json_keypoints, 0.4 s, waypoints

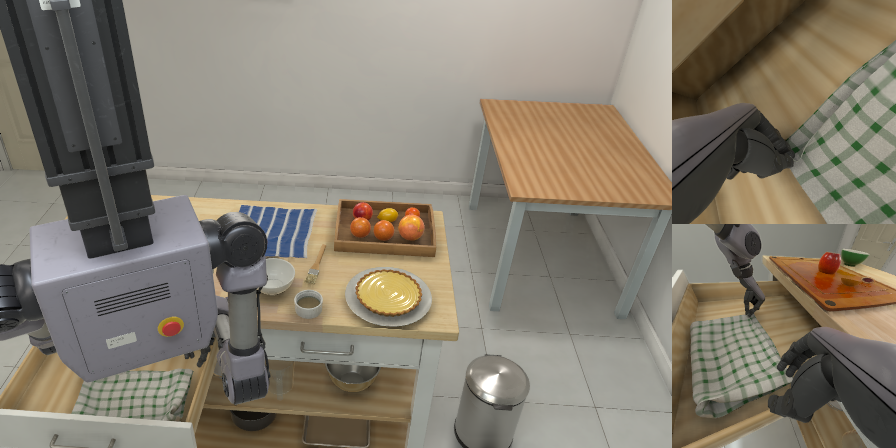R 310 -123 123, -25 37 -89, 92 37 -10, 36, tips 15 22 124, 23 72 126, 5 72 125, -11 40 66, -27 38 60. L 478 184 10, -36 20 -91, -80 43 41, 0, tips 15 -44 124, 21 -52 126, 5 -46 124, -12 -43 56, -28 -40 51. Base. Camera -907 -3 1452, 74 -34 -58, -41 -91 2
{"right": {"points": [339.7, -167.6, 230.0, 283.9, -133.3, 125.7, 335.6, -112.7, 119.8], "thumb": [15.2, 21.5, 124.1], "index": [22.8, 72.5, 125.7], "middle": [5.0, 72.4, 125.1], "ring": [-11.3, 39.8, 66.1], "little": [-27.1, 37.9, 59.5]}, "left": {"points": [521.4, 160.4, 119.6, 469.8, 188.1, 14.5, 485.8, 179.5, 6.2], "thumb": [14.9, -43.9, 124.2], "index": [20.8, -51.6, 126.0], "middle": [5.0, -45.7, 123.9], "ring": [-11.8, -42.8, 55.5], "little": [-27.7, -39.9, 50.9]}, "base": [0.0, 0.0, 0.000]}

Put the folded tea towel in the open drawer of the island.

{"right": {"points": [339.9, -167.8, 230.0, 284.0, -133.4, 125.7, 335.7, -112.7, 119.8], "thumb": [15.3, 21.6, 124.1], "index": [22.8, 71.8, 125.8], "middle": [5.0, 72.2, 125.1], "ring": [-11.5, 40.4, 65.6], "little": [-27.3, 37.8, 59.1]}, "left": {"points": [519.1, 165.7, 122.8, 472.7, 191.1, 14.7, 489.1, 182.4, 7.4], "thumb": [16.8, -61.4, 117.3], "index": [19.8, -39.3, 121.2], "middle": [5.0, -40.7, 121.0], "ring": [-11.6, -42.4, 55.8], "little": [-27.3, -39.2, 51.4]}, "base": [-0.1, 0.0, 0.000]}
